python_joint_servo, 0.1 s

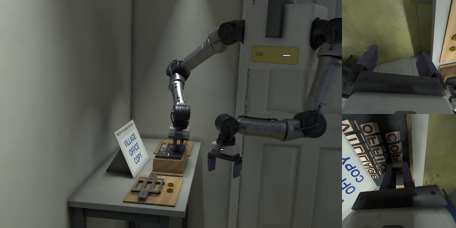R joints -11 60 -40 113 34 -72 -164, 223 -384 103, -7 -13 -99, -50 86 -7, 19. L joints 21 -1 -42 79 14 -96 41, 449 -2 139, 0 0 -100, 0 -100 0, 94. Torso joints 597. Base. Camera 1644 666 612, -78 -60 -19, -62 79 3
right.servo_j([-0.193, 1.042, -0.692, 1.974, 0.593, -1.259, -2.868])
right.gripper.move(0.019)
left.servo_j([0.375, -0.012, -0.730, 1.387, 0.240, -1.677, 0.724])
left.gripper.move(0.094)
torso.move(0.597)
base.move(0.000, 0.000, 0.000)

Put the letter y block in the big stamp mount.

right.servo_j([-0.191, 1.036, -0.695, 1.964, 0.589, -1.254, -2.871])
right.gripper.move(0.000)
